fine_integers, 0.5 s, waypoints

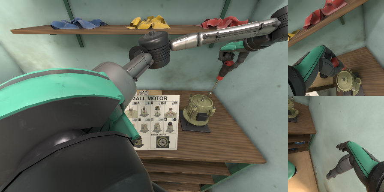R 259 -376 481, 0 0 -100, 99 14 0, 96, tips 15 -12 123, 21 106 124, 4 106 125, -13 107 122, -28 104 102. L 615 242 394, 23 8 -97, -40 -90 -17, 14, tips 15 -26 124, 15 -66 125, 7 -45 63, -10 -43 56, -22 -42 51. Base. Head 57 39. Camera 50 72 586, 42 65 -63, 84 -55 -1
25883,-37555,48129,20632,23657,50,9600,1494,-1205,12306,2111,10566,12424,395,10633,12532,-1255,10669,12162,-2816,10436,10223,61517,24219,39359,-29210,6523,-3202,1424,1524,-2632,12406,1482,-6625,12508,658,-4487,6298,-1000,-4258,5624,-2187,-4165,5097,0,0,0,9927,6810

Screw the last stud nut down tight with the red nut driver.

25895,-37613,48099,20638,23667,61,9600,1492,-1200,12307,2112,10562,12425,393,10631,12533,-1256,10666,12164,-2816,10434,10224,61373,24015,39433,-29612,3117,-3306,0,1992,-6342,10797,2225,-2925,10723,654,-4525,6336,-1009,-4268,5602,-2152,-4169,5094,1,-6,-1,9915,6810
